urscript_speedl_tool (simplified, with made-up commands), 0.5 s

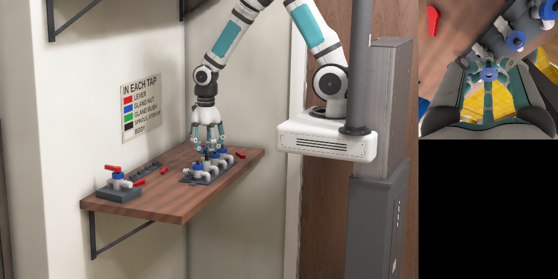R -10 571 2069, 0 100 0, 86 0 -52, 30, tips 0 -21 146, 22 -7 146, 14 20 145, -14 19 146, -21 -7 146. Base. Camera 666, 0 25 97, 100 0 0

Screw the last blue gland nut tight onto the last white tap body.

speedl(in_tool([0.003, -0.004, 0.014, 0.00, 0.00, 0.00]), a=5)
rq_move(229)
set_thumb([0.000, 0.000, 0.000])
set_index([0.000, 0.000, 0.000])
set_middle([-0.001, 0.002, 0.002])
set_ring([0.002, 0.002, -0.001])
set_little([0.000, 0.000, 0.000])
set_base([0.000, 0.000, 0.000])
